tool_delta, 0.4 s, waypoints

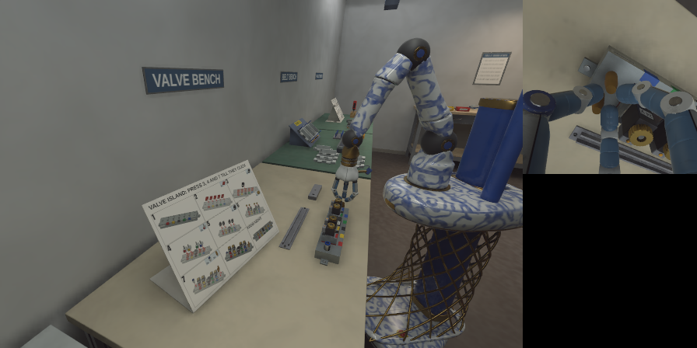R 348 476 902, 2 100 2, -39 2 -92, 14, tips 0 -16 145, 13 8 144, -13 7 145. Base. Camera 565, 0 38 92, 100 -1 0

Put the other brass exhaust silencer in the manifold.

R502475420498500500510t500496502i504502502m496503502 B500500500
